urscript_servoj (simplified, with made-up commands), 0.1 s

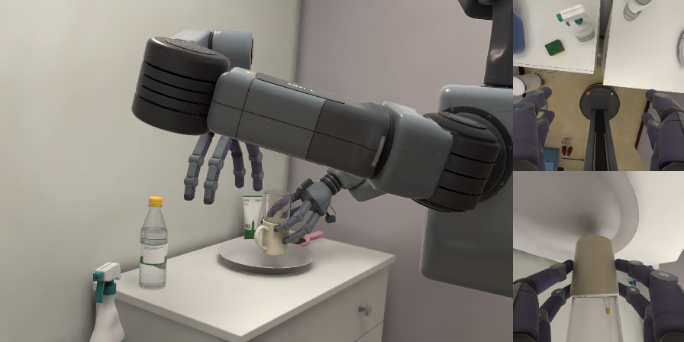R joints 60 87 -86 87 -30 46 0, 646 -415 112, 46 63 -63, -80 60 1, 62, tips 22 -47 175, 22 34 175, -22 34 175, -22 -46 176. L joints 104 37 -90 97 -77 97 -29, 535 31 305, 0 0 -100, 0 -100 0, 151, tips 22 88 176, 22 -88 176, -22 -88 176, -22 88 176. Torso joints 778. Camera -120 1051 544, 49 -85 -16, -86 -51 6
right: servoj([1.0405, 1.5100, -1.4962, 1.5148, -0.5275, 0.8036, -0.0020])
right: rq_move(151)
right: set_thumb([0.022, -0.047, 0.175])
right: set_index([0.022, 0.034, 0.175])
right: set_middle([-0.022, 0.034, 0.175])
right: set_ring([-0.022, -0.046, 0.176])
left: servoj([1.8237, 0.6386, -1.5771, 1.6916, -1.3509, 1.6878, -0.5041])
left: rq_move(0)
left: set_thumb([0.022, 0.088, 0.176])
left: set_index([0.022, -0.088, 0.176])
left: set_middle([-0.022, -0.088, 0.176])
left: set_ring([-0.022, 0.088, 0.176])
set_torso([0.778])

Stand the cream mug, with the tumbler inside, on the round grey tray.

right: servoj([1.0315, 1.5107, -1.4990, 1.5191, -0.5209, 0.7873, -0.0132])
right: rq_move(176)
right: set_thumb([0.022, -0.029, 0.173])
right: set_index([0.022, 0.002, 0.163])
right: set_middle([-0.022, 0.002, 0.164])
right: set_ring([-0.022, -0.007, 0.165])
left: servoj([1.8238, 0.6401, -1.5770, 1.6938, -1.3505, 1.6881, -0.5032])
